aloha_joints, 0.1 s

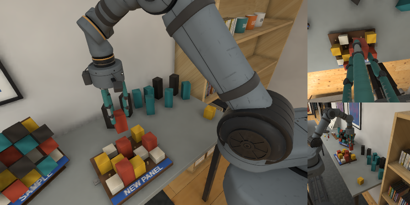R joints -57 43 34 86 -20 71 -40, 542 227 188, 0 -1 -100, 57 -82 1, 51. Torso joints 832. Base. Camera 89 398 557, 65 -49 -57, -63 -77 -5
[-0.997, 0.753, 0.586, 1.504, -0.353, 1.237, -0.705, 0.40, 0.832, 0.000, 0.000, 0.000]

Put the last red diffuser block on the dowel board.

[-1.036, 0.686, 0.649, 1.371, -0.382, 1.325, -0.695, 0.25, 0.832, 0.000, 0.000, 0.000]
